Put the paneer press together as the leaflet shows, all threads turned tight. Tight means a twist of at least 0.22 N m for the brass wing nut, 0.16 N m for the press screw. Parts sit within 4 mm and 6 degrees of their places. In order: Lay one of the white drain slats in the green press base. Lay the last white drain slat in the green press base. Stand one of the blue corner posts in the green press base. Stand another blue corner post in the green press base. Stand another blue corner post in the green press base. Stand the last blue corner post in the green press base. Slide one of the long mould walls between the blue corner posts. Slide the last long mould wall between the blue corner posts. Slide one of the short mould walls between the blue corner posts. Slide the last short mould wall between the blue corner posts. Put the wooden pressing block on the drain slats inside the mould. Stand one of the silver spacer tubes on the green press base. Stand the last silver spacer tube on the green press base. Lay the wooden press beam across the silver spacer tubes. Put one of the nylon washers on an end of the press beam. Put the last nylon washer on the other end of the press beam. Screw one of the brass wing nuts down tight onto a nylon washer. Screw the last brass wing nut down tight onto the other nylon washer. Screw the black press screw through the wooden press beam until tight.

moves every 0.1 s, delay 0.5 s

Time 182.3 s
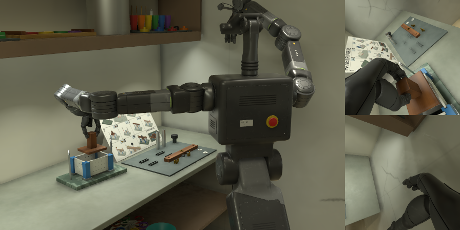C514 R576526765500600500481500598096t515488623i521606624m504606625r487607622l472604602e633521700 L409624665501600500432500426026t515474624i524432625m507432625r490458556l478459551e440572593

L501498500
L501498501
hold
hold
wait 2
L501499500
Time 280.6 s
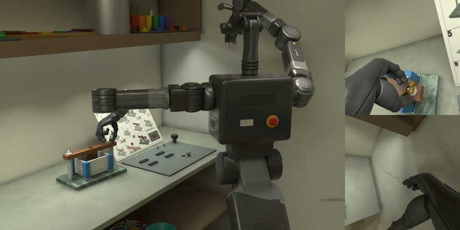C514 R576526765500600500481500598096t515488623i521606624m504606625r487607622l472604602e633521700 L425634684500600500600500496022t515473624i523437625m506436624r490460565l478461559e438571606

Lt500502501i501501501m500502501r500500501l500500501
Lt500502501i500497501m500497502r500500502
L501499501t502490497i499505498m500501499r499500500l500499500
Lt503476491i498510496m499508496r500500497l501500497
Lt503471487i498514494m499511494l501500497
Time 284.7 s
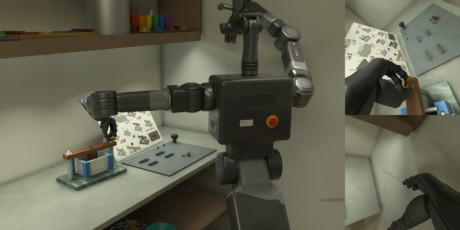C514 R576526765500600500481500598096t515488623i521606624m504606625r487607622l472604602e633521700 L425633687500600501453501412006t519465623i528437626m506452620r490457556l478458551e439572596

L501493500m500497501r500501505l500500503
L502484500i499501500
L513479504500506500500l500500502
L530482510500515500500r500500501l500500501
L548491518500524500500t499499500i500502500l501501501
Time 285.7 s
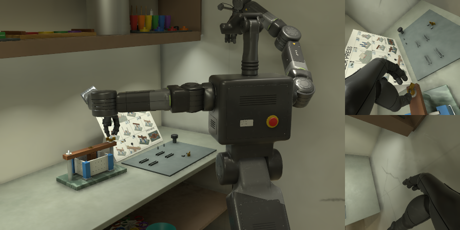C514 R576526765500600500481500598096t515488623i521606624m504606625r487607622l472604602e633521700 L430627688500600501445501416027t516474624i524432626m507433625r490460566l478460559e439572597

L566520523500533500500e513502562
L566522522500533500500e519505565
L565524523500532500500
L566525523500532500500
L564526523500532500500
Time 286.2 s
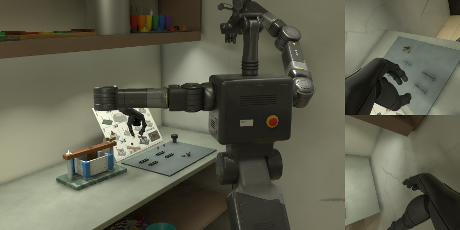C514 R577526766500600500481500598096t515488623i521606624m504606625r487607622l472604602e633521700 L460632702500600500410500456026t515474624i524433625m506433625r490460566l479461560e437571619

L563527522500532500500e549517563
L560527520501530500500e553517557
L552525517501525500500e552517546
L540522513501519500500e545517534
L527518509500513500500
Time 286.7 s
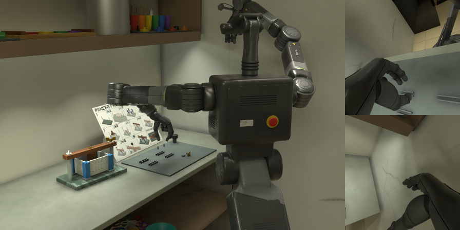C514 R577526766500600500481500598096t515488623i521606624m504606625r487607622l472604602e632521700 L491644715500600500401500510026t515474625i524433625m506433625r490460566l479461560e446574651

L515513504500508500500
L506506501
L501501500501501500500
hold
hold
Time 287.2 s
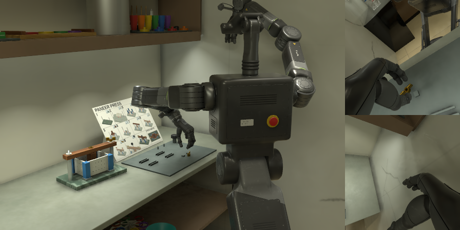C514 R577526766500600500481500598096t515488623i521606624m504606625r487607622l472604602e633521700 L517657726500600500416500554026t515474625i524433625m506433625r490460566l479461560e469583677

hold
hold
hold
hold
hold
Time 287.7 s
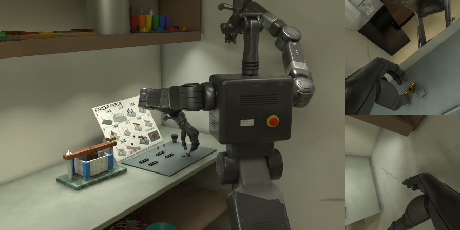C514 R577526765500600500481500598096t515488623i521606624m504606625r487607622l472604602e633521700 L521661728500600500420500560026t515474625i524433625m506433625r490460566l479461560e474586681

L500505498
L500512498
L500516498
L500513500t500496500i500503500m500503500
L501508500t500494500i500505500m500505500
L501504499t500494500i500505500m500505500
Lt500494500i500505500m500505500
Lt500495500i500505500m500505500
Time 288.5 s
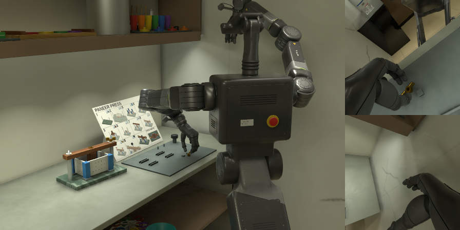C514 R577526765500600500481500598096t515488623i521606624m504606625r487607622l472604602e633521700 L521664727500600500420500560026t515474625i524433625m506433625r490460566l479461560e475587681

Lt500494500i500505500m500505500
Lt500499500i500502500m500506500
Lt500497499m500501499
Lt501488496i499506498m500504497r500500498l500500499
Lt502480493i498509497m500507496r500500497l501500497
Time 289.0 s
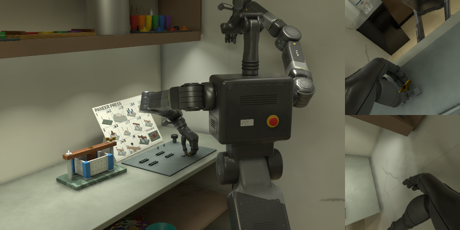C514 R577526765500600500481500598096t515488623i521606624m504606625r487607622l472604602e633521700 L521667728500600500420500560012t515467625i524439626m506439626r490460566l479461560e476590681

Lr500500497
Lt502483494i498509497r500500497l501499497
Lr500500497
Li498510496r500500497l500500498
Lt502483494m499508496r500500497l500500498
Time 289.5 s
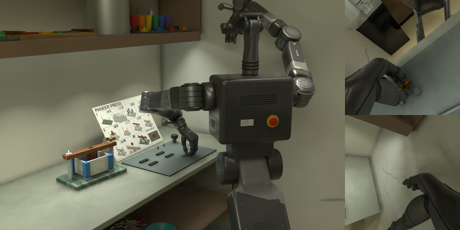C514 R577526766500600500481500598096t515488623i521606624m504606625r487607622l472604602e633521700 L521667728500600500420500560007t515464625i524441626m506443625r490460565l478461559e476590681

L500497499t502482493l500500498
L500488499r500499497l500499498
L499478499500498500500t503481493i498510496l500499498
L490470494500490500500i498511496m500508496l500499498e476480489
L480469487500480500500m500509496r500499499
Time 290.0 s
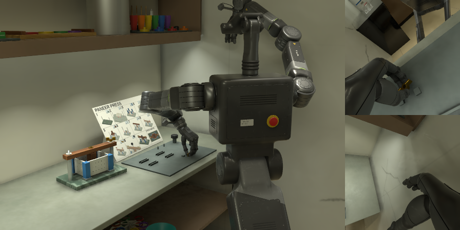C514 R577526765500600500481500598096t515488623i521606624m504606625r487607622l472604602e633521700 L521667728500600500420500560006t515464624i524442626m506443625r490460561l479460555e476590681

L470471482500471500500t503479492i498512496l500499499
L465476479500467500500r499499499
L463480478500465500500m500510496r499499499e453483451
L463482478500463500500t503478491i497513495m500510495e457483446
L464483479500463499500r500499499e463485444
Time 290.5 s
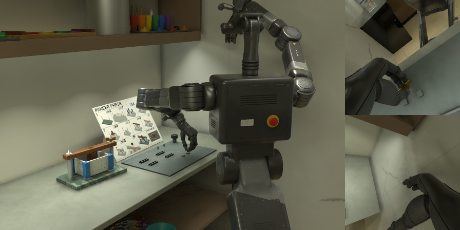C514 R577526766500600500481500598096t515488623i521606624m504606625r487607622l472604602e633521700 L518659726500600500415500553006t515463624i524441625m506443625r490459557l478459552e472586679

L464484478500463499500
L464485478500464500500
L463485478499464500500
L464486478499464500500
L464486478500464500500
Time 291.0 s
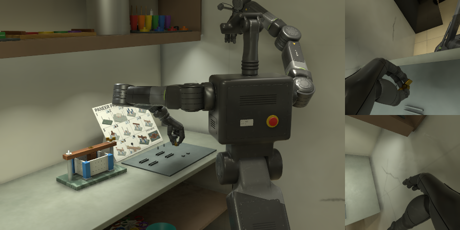C514 R576526765500600500481500598096t515488623i521606624m504606625r487607622l472604602e633521700 L502649716500600500400500498006t515463624i524442626m507443625r490458556l478458551e449576656

L465487479500464501500
L464487478500463500500
L464487479499464500500
L464488478500464500500
L464488479500463500500
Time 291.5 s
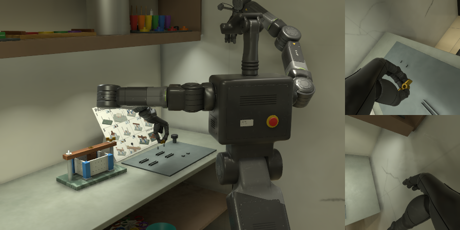C514 R576526765500600500481500598096t515488623i521606624m504606625r487607622l472604602e632521700 L484642704500600500419500441006t515463624i524442626m507443625r490457556l478458551e438572626

L464489478500463500500e509506458
L463489479499463500500e510507463
L464489479499464500500e509507468
L464488480500463500500e509505474
L464490479500463501500e508504477
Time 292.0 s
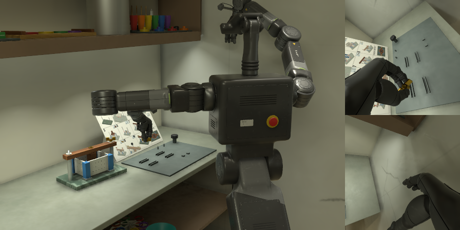C514 R576526765500600500481500598096t515488623i521606624m504606625r487607622l472604602e632521700 L466636693500600500468500405006t515463624i524442626m507443625r490457556l478458551e439572599

L464490479500463501500e507504482
L464491479499464500500e505503488
L464491479499464500500e504505493
L464491480499464500500
L464491480500463500500
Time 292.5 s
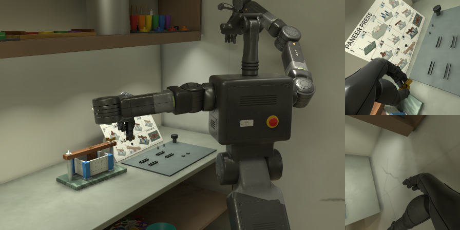C514 R576526765500600500481500598096t515488623i521606624m504606625r487607622l472604602e632521700 L449631682500600500529500404006t515463624i524441626m507443625r490457556l478458551e444575582

L465493479500463500500
L464492479499463501500
L464492479499464501500t504478491r500499500
L464493480499464500500e495500511
L464494480500464500500
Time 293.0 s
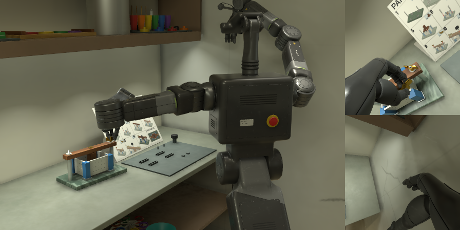C514 R576526765500600500481500598096t515488623i521606624m504606625r487607622l472604602e633521700 L431627671500600500579500439006t515463624i524441626m507443625r490457556l478458551e447577576

L464495480500464500500
L464495480499464501500
L464497479499463500500
L465498480499464500500
L469501482500468500500
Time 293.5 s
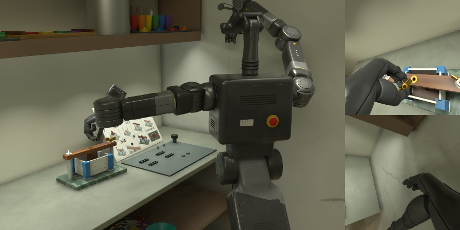C514 R577526765500600500481500598096t515488623i521606624m504606625r487607622l472604602e633521700 L413624659500600500600500496006t515463624i524441626m507443625r490457556l478458551e445576579

L473504484500472501500
L481509488500480501500
L488511492499487501500
L495508496
hold
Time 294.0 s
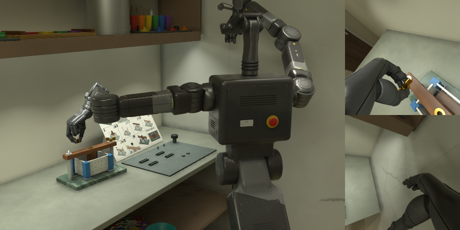C514 R577526765500600500481500598096t515488623i521606624m504606625r487607622l472604602e632521700 L396623649501600500584499555006t515463624i524441626m507443625r490457556l478458551e442574586

hold
hold
hold
hold
L502499501
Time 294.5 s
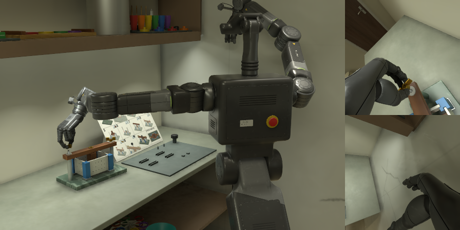C514 R576526765500600500481500598096t515488623i521606624m504606625r487607622l472604602e633521700 L388628644500600499567500574006t515463624i524441626m507443625r490457556l478458551e440573592

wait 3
L503499499499499502500
L504500499498500503500
L504500500498500503500
L503499500
Lt505478492i497514495
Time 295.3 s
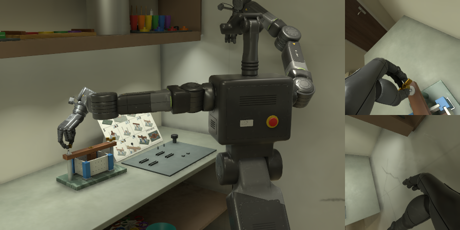C514 R577526765500600500481500598096t515488623i521606624m504606625r487607622l472604602e633521700 L388628644500600499567500574006t515463624i524441626m507443625r490457556l478458551e440573592

hold
hold
L501499499499500501500
L501499500498500502500
L502500500498500503500
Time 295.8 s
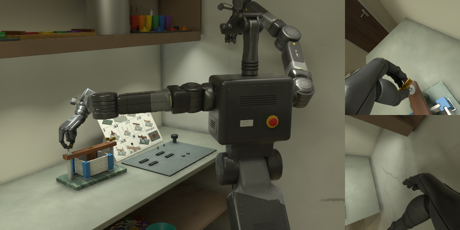C514 R577526765500600500481500598096t515488623i521606624m504606625r487607622l472604602e633521700 L389628644497600497567504574006t515463624i524441626m507443625r490457556l478458551e440573593

L502502500
L501504500t502479491i497515493m499508496
L501505500
L501505500
L501498500
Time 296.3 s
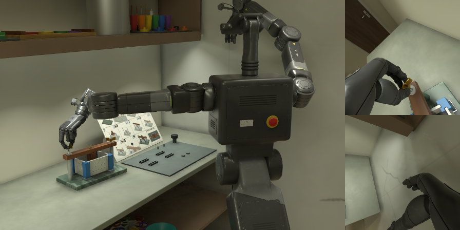C514 R576526765500600500481500598096t515488623i521606624m504606625r487607622l472604602e633521700 L389628644495600496567506574006t517463625i525441626m507444625r490457556l478458551e440573593

hold
hold
hold
hold
hold
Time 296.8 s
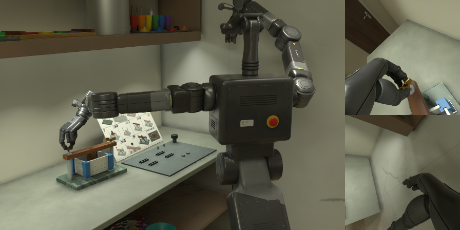C514 R577526765500600500481500598096t515488623i521606624m504606625r487607622l472604602e633521700 L389630644494600495567508574005t516463624i525441625m506444624r490457556l478458551e440573593

hold
L501500499
hold
L501501499
hold
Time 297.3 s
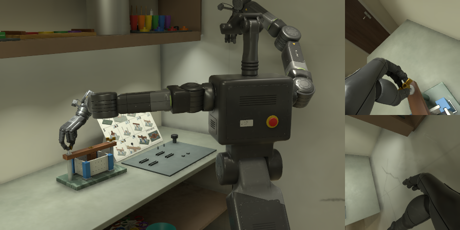C514 R577526765500600500481500598096t515488623i521606624m504606625r487607622l472604602e632521700 L389629644494600495567508574005t516463624i525441625m506444624r490457556l478458551e440573593

hold
L501499500i495515494m499507497
L501498500
hold
L502498499i497517494m500505498
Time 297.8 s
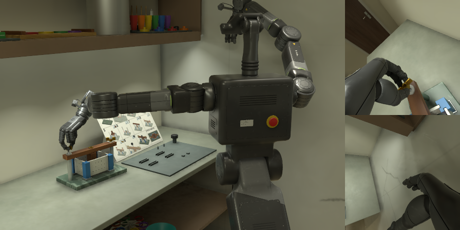C514 R577526765500600500481500598096t515488623i521606624m504606625r487607622l472604602e633521700 L389630644494600495567508574004t516462624i526441625m506445624r490457556l478458551e440573593

L503497499
L503498499
L502499500
L501501500
hold
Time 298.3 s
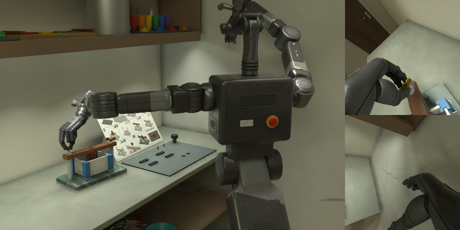C514 R576526765500600500481500598096t515488623i521606624m504606625r487607622l472604602e632521700 L389629644494600495567508574005t516462624i523440625m505445624r490457556l478458551e440573593

L501500500
L501500499
L501501499
hold
L501500500
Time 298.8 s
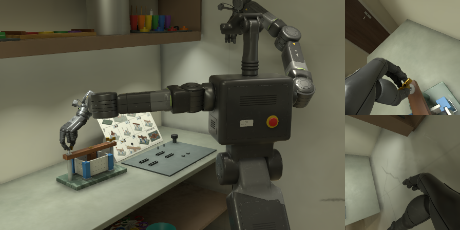C514 R577526765500600500481500598096t515488623i521606624m504606625r487607622l472604602e633521700 L390630644494600495567508574004t516462624i524441626m505445625r490457556l478458551e440573593

L501500500
L501501500t502480492i496517493
hold
L501500500
L501500500
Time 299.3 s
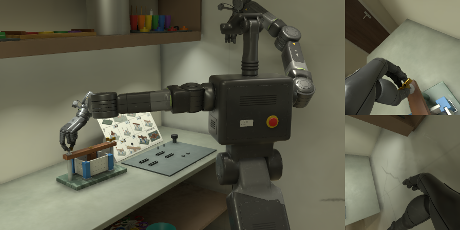C514 R577526765500600500481500598096t515488623i521606624m504606625r487607622l472604602e633521700 L390631644494600495567508574004t516462624i524441626m505445625r490457556l478458551e440573593

L501500499
L501500499
L501500499
L501501499
hold
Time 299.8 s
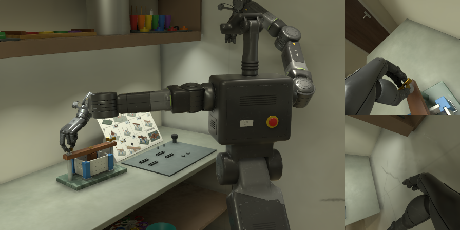C514 R577526765500600500481500598096t515488623i521606624m504606625r487607622l472604602e633521700 L390632644494600495567508574005t516462624i524440626m505445625r490457556l478458551e440573593

L500501499
hold
L501502499
L501501500
hold
hold
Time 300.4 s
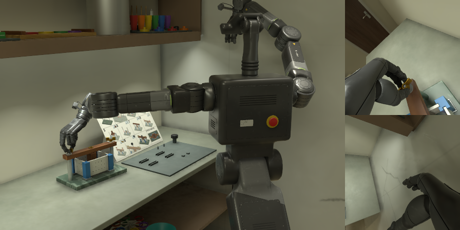C514 R577526765500600500481500598096t515488623i521606624m504606625r487607622l472604602e633521700 L390632644494600495567508574005t516462624i524441626m505445625r490457556l478458551e440573593

hold
L501499500
hold
Lt501480492m501504498
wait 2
L500498498503500497500t501488496i498511496m500503499
L499498496505500494500t500498500i500502500m500501500
L499498494504499495500t500501500i500499500m500499500
L500498493t500501500i499498500m500498500
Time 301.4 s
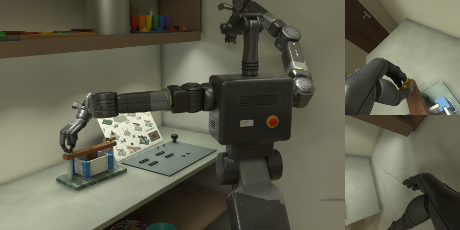C514 R576526765500600500481500598096t515488623i521606624m504606625r487607622l472604602e632521700 L390632644494600495567508574005t515463624i524441626m506445625r490457556l478458551e440573594

L500499492500499499500t500500499i499497500m500497500
L500499492t499500499i500497500m500497500
L500499492500499500500t499504499i500493500m500492500r500502502l500501502
L500499491t498509498i500489499m500487500r500503504l501502503
L499499488t499510498i500492499m500488500r500502507l501502505
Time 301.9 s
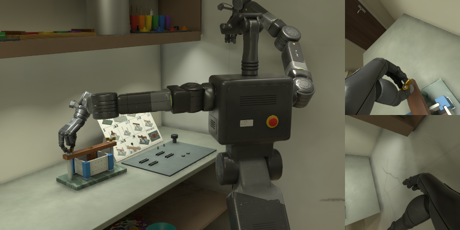C514 R576526765500600500481500598096t515488623i521606624m504606625r487607622l472604602e632521700 L389632643500600500567500575009t516466625i524440626m506444625r490457556l478458551e440573592

L498499484t499508499l500501504
L493498484500499500500i500499500r500501503
L488498487r500500502l500500502
L484499495t498496500r500500502
L483499502t499493500r500500502l501500502
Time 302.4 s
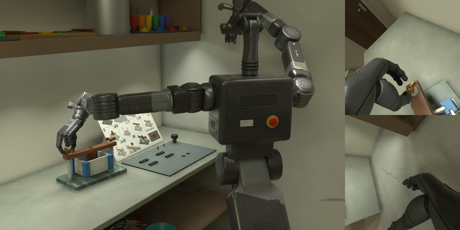C514 R577526765500600500481500598096t515488623i521606624m504606625r487607622l472604602e633521700 L389632640500600500566500575031t516477624i523430625m506432625r490459559l478460553e441573589

L485499509t500491500r500500502
L489499515500499501500t505491500
L496500520t507492500
L503500521t509495500l500501501
L510500519500499500500t509500501
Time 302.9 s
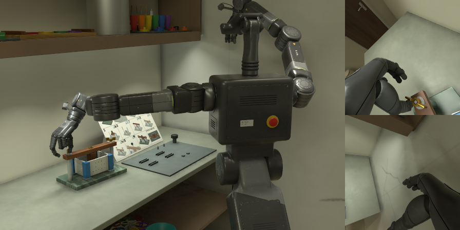C514 R577526765500600500481500598096t515488623i521606624m504606625r487607622l472604602e633521700 L384632634501600500565500576044t512487624i523428625m506428625r490460565l478460558e442573586

L516499515t507504501
L520499507t504506501
L521499499t501507501
L518499490500499500500t499507501
L513499484t497506501
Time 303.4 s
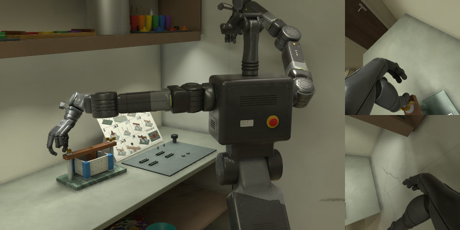C514 R576526765500600500481500598096t515488623i521606624m504606625r487607622l472604602e632521700 L381632640500600500564500577029t514472623i523428625m506428625r490460566l479461559e440572593

L505499481t495505501
L498499481t494504501
L491499484500499500500t493501500e504503491
L487499488t494497500e501503498
L483499494t495495499e499502504
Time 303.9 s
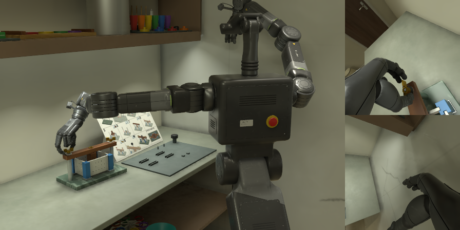C514 R577526765500600500481500598096t515488623i521606624m504606625r487607622l472604602e633521700 L389632642500600500563500577035t521478624i523428625m506428625r490460566l478461560e440572592

L482499500t497492499
L485499509t500490499
L489499515500499501500t504491499
L496499519t507493500
L502499521t509496500
